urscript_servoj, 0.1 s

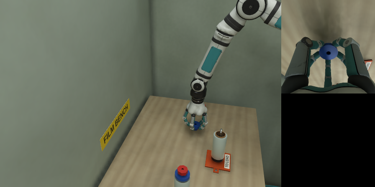R joints 29 58 102 1 18 -121, 499 -240 858, 2 -1 -100, -3 100 -1, 48, tips 0 -32 146, 31 -10 146, 19 27 146, -19 25 147, -29 -10 146. Torso joints 858. Base. Camera 831 764 1675, -4 -86 -51, -99 9 -6
servoj([0.5032, 1.0135, 1.7857, 0.0109, 0.3191, -2.1117])
rq_move(177)
set_thumb([0.000, -0.032, 0.146])
set_index([0.031, -0.010, 0.146])
set_middle([0.019, 0.027, 0.146])
set_ring([-0.019, 0.025, 0.147])
set_little([-0.029, -0.010, 0.146])
set_torso([0.858])
set_base([0.000, 0.000, 0.0000])

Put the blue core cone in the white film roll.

servoj([0.4665, 0.8677, 1.9488, 0.0126, 0.2350, -2.1118])
rq_move(201)
set_thumb([0.000, -0.022, 0.143])
set_index([0.018, -0.006, 0.141])
set_middle([0.012, 0.016, 0.141])
set_ring([-0.010, 0.014, 0.141])
set_little([-0.018, -0.006, 0.141])
